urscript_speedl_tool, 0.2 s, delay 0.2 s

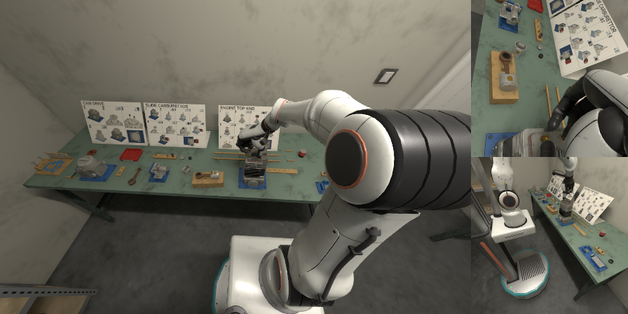R 74 588 517, 10 99 -6, -81 12 58, 6, tips 24 47 154, 26 87 156, 9 62 100, -14 57 88, -31 56 79. Base. Head 3 49. Camera 1632, 0 76 65, 100 0 0

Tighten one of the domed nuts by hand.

speedl(in_tool([-0.017, 0.000, -0.011, 0.03, -0.34, -1.69]), a=5)
rq_move(244)
set_thumb([0.000, 0.000, 0.000])
set_index([0.000, 0.000, 0.000])
set_middle([0.000, -0.001, 0.005])
set_ring([0.000, -0.001, 0.014])
set_little([0.002, 0.007, 0.006])
set_base([0.000, 0.000, 0.00])
set_head([0.00, 0.00])
